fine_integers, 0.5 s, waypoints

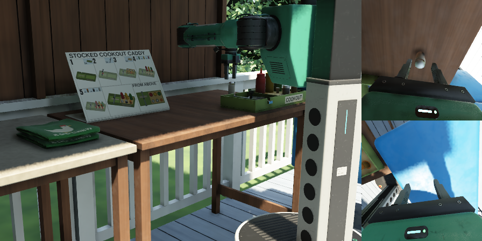R 365 -492 1029, 0 -1 -100, 18 -98 1, 63. L 639 12 911, 0 0 -100, 38 -93 0, 54. Base. Camera -1265 1087 1142, 90 -37 -21, -38 -92 0
36503,-49184,102947,31221,2776,-22,6329,63934,1210,91078,-30799,-6023,27,5411,0,0,0

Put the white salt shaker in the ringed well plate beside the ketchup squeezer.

36523,-49173,102946,31224,2777,-31,6329,62894,1180,87161,-30803,-6024,24,5411,3,-4,1
